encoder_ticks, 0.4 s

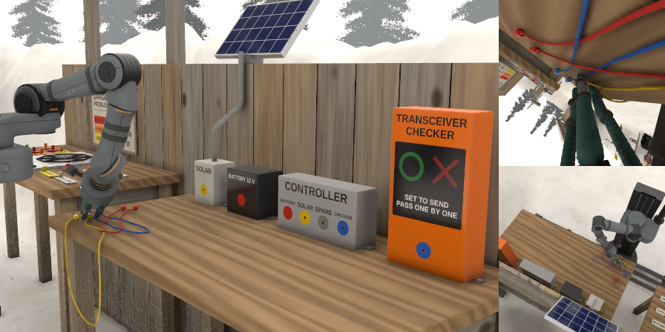R joints -10 77 66 134 39 43 -121, 354 43 23, 17 77 -62, -13 -60 -79, 26. Torso joints 793. Base. Camera -397 -1595 452, 63 76 -16, 77 -64 0
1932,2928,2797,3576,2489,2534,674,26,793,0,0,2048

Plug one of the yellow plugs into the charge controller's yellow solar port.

1930,2930,2811,3566,2493,2531,670,0,793,0,0,2048
